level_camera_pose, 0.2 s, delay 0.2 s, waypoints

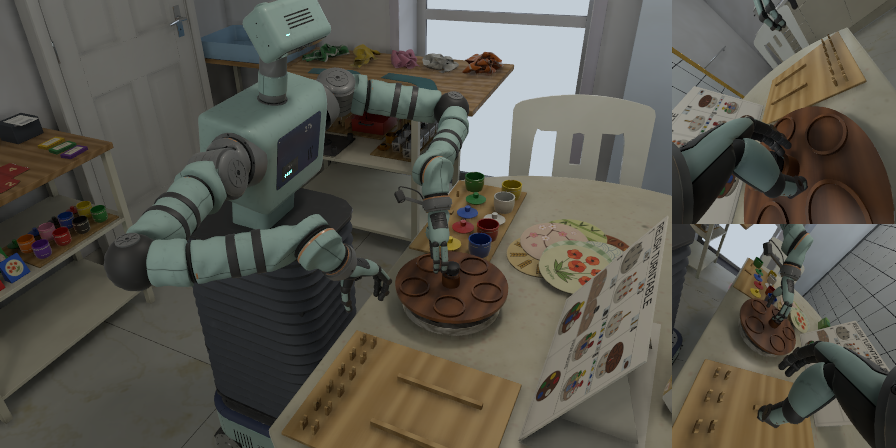R 4 696 836, 0 100 0, 86 0 51, 52, tips 13 7 105, 20 72 105, 5 72 105. L 172 779 1055, 1 100 0, -9 0 100, 39, tips 13 -13 104, 20 -65 105, 5 -65 105. Base. Camera 1637, -4 53 85, 100 7 0
R501674459500600500586500551052t500500500i500500500m500500500 L543695514501600500491500600039t500500500i500500500m500500500 B500500500

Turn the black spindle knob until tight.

Ri501501500 L543695513502600500432501573038
